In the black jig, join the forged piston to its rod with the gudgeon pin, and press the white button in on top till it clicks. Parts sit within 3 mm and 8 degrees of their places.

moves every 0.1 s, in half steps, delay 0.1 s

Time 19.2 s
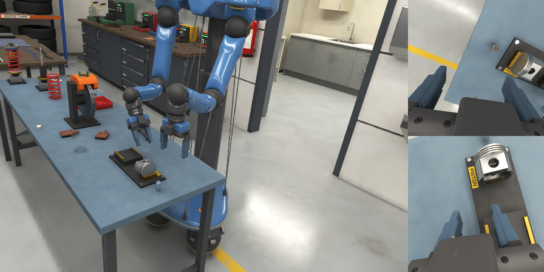C524 R448660568535584458421503439050e448618667 L486637510499600500418499557094e519603578

R473524629523506516500
R474524631525506515500
R474522631525506515500
R474522631523506516500
R474522631523506516500
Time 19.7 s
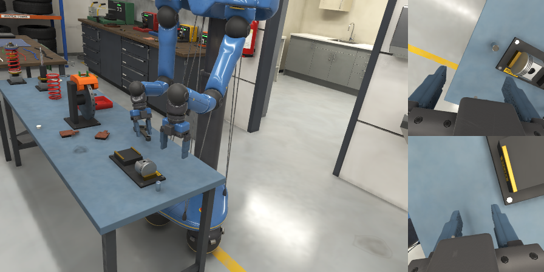C524 R441665599522594474417504444050e454621689 L486637510499600500418499557094e519603578

R474522631523506516500
R474522631523506516500
R474522626522506517500
R476524617520506517500
R484532582514504513500
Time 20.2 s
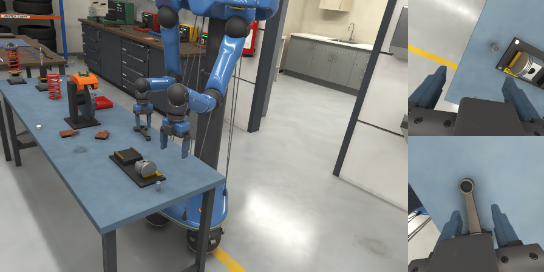C524 R433671637505600494413501450050e465617710 L486637510499600500418499557094e519603578

R492538544509502508500
R495528518505502503500
R498512507
hold
hold
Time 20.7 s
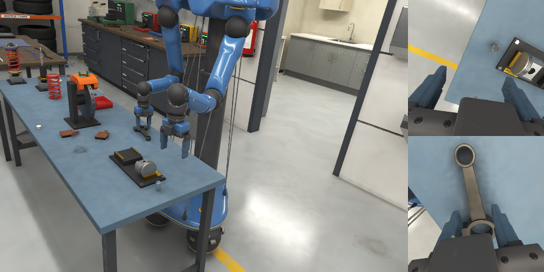C524 R432677646500600500412500452050e470615716 L486637510500600500418499557094e519603578

R499514498
R499528496
R501530496
R501524498
R500514500
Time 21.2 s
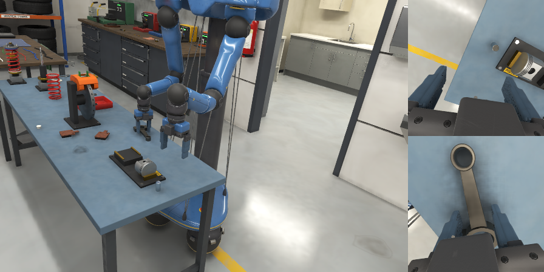C524 R432683645500600500412500452050e469615716 L486637510500600500418499557094e519603578

R500504500
hold
R500498500500500500460
R500500500500500500460
R500500500500500500460
hold
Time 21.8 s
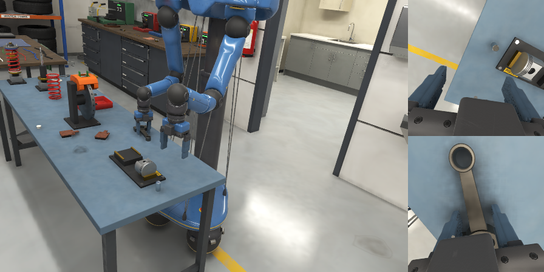C524 R432684645500600500412500452050e469615715 L486637510500600500418499557094e519603578

hold
R500500500500500500463
hold
hold
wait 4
R500472494500498500500
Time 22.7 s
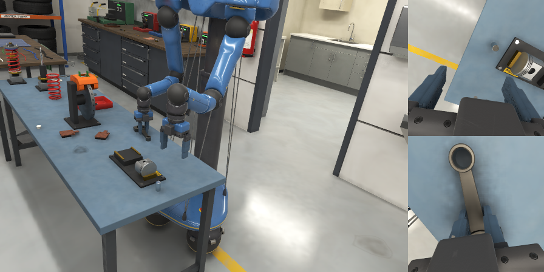C524 R432684645500600500412500452026e469615715 L486637510500600500418499557094e519603578

R498448480
R494448443500496500500
R492460409500492500500
R491472390500490500500
R490482386500492500500
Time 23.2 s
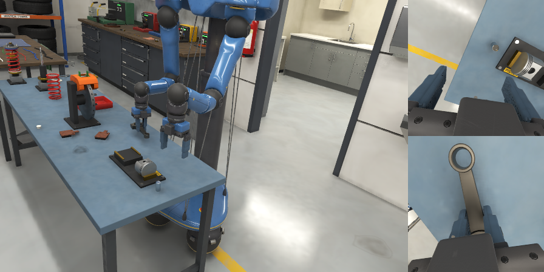C524 R430674631500600500415500448026e462618707 L486637510500600500418499557094e519603578

R489484384500492500500
R492484386500490500500
R492484388500490500500
R490484388498490501500
R490484386498492501500
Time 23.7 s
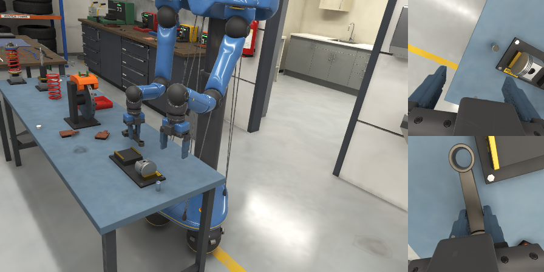C524 R428671602501600500419501442026e451620678 L486637510500600500418499557094e519603578

R490484388500492500500
R492488400500492500500
R493496419498492501500
R496512451
R498524480
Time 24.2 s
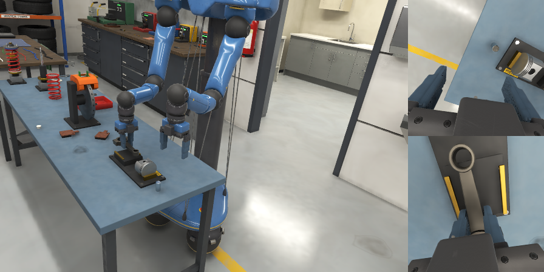C524 R425670572501600500424501435026e445613651 L486637510500600500418499557094e519603578

R499518496
hold
R501496502501500502500
hold
hold
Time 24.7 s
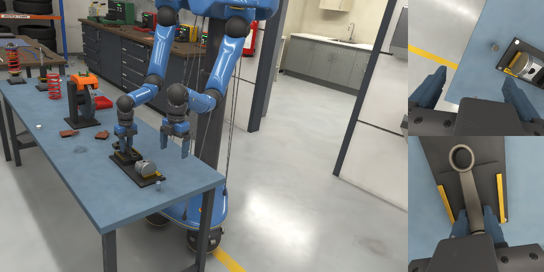C524 R425673571500600500424500435026e444612649 L486637510500600500418499557094e519603578

R503500497
R507504494
R511502488
R516498483
R522496477
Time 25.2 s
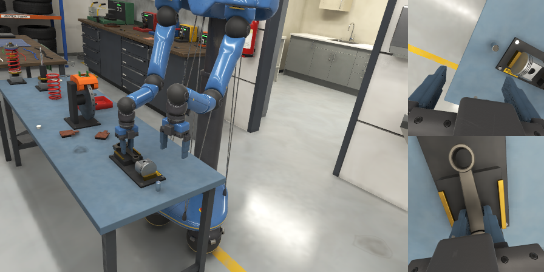C524 R427675569500600500424500435026e445611647 L486637510500600500418499557094e519603578

R526496474
R525494472
R525494472
R522496475
R522496477
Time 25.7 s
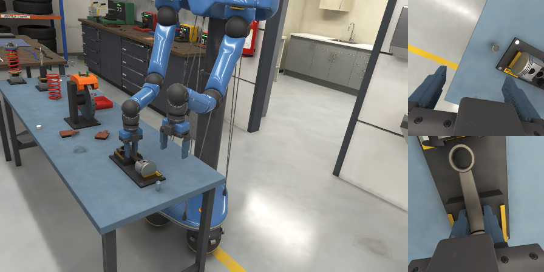C524 R434675561500600500424500435026e446607641 L486637510500600500418499557094e519603578

R520496477
R520496477
R519494480
R516496483
R511496488
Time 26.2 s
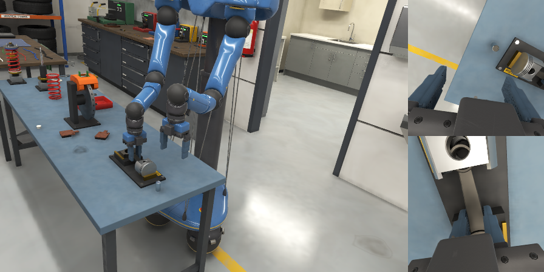C524 R439675555500600500424500435026e448603634 L486637510500600500418499557094e519603578

R507496494
R503496497
hold
hold
R500500500500500500516
hold
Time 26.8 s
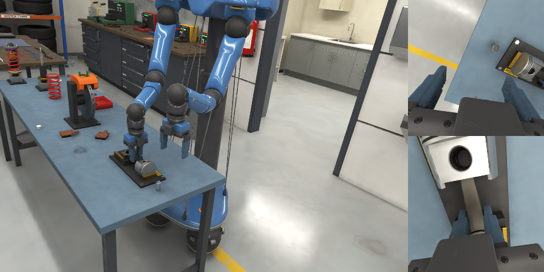C524 R440675554500600500424500435026e448602632 L486637510500600500418499557094e519603578

hold
hold
hold
hold
R501496502500500500540 L498502501498496501460
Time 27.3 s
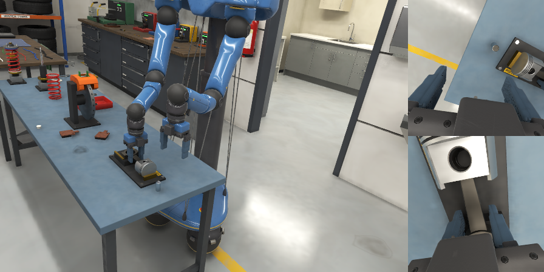C524 R440675554500600500424500435042e448602632 L486637510500600500418499557094e519603578

R500474508500500500540 L488522503495482504460
R498454521500500500538 L475548507491462505460
R490454553 L462578511497440503500
R484464586 L453598516502424501500
R480474604500500500500 L451602518504420501461
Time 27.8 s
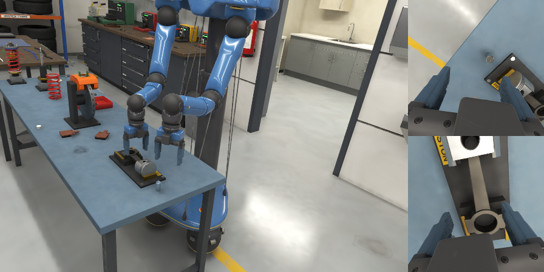C524 R439666562500600499424500435086e448607639 L480651511498600497403499524076e519606582

R480480608 L455596517504428499500
R483484605 L470578511502452499500
R485484598 L487558504502476499500
R488486579 L496530501
R491490555
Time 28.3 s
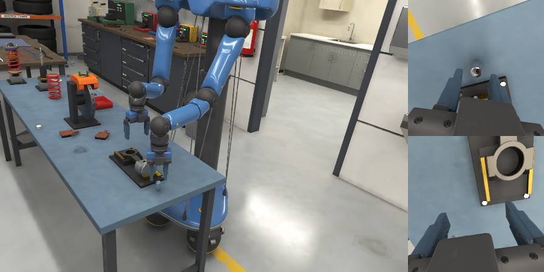C524 R434661589500600499424499435094e449618665 L472672515501600501403501478044e514603581

R496496528
hold
hold
hold
L502520499
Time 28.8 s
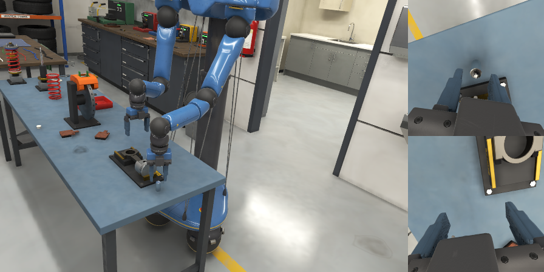C524 R433660594500600499424500435094e450619671 L472672515500600500402500478044e514603581

L502536499498500501460
L502526499498500501460
L500508500500500500460
hold
L500498500
